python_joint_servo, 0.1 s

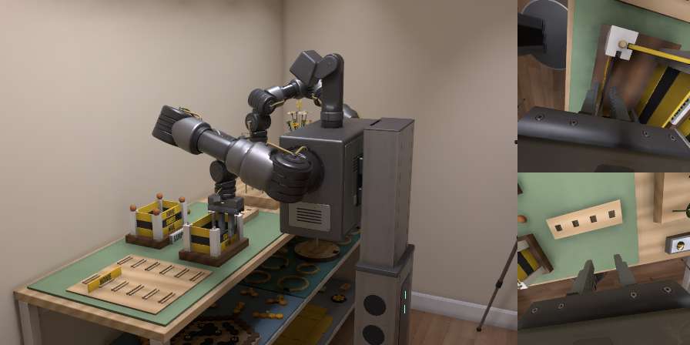R joints 127 46 -123 120 -73 18 -20, 455 -335 190, 0 0 -100, -1 -100 0, 37. L joints 106 -3 -110 111 -64 8 112, 405 -2 89, 0 0 -100, 100 -1 0, 21. Torso joints 688. Base. Camera -464 1445 727, 44 -86 -25, -89 -45 -2
right.servo_j([2.210, 0.806, -2.154, 2.096, -1.274, 0.320, -0.356])
right.gripper.move(0.037)
left.servo_j([1.857, -0.049, -1.928, 1.937, -1.125, 0.139, 1.958])
left.gripper.move(0.021)
torso.move(0.688)
base.move(0.000, 0.000, 0.000)

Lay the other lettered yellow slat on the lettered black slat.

left.servo_j([1.861, -0.048, -1.925, 1.938, -1.127, 0.142, 1.959])
base.move(0.000, 0.000, 0.001)
